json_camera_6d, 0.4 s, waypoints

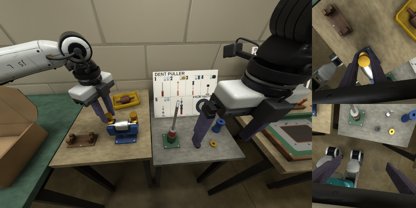R 173 90 288, 0 73 68, 99 -8 9, 128. L -196 50 441, 0 73 68, 36 -64 68, 31. Base. Camera 476, 0 -73 -68
{"right": {"position": [0.173, 0.090, 0.288], "rotation": [-0.118, -0.677, 0.726, 0.993, -0.080, 0.086], "gripper": 0.128}, "left": {"position": [-0.196, 0.050, 0.441], "rotation": [-0.932, -0.246, 0.267, 0.363, -0.636, 0.681], "gripper": 0.031}, "base": [0.000, 0.000, 0.000]}

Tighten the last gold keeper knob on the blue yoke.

{"right": {"position": [0.174, 0.091, 0.288], "rotation": [-0.118, -0.677, 0.726, 0.993, -0.080, 0.086], "gripper": 0.128}, "left": {"position": [-0.195, 0.049, 0.440], "rotation": [-0.557, -0.565, 0.609, 0.831, -0.380, 0.407], "gripper": 0.018}, "base": [0.000, 0.000, 0.000]}
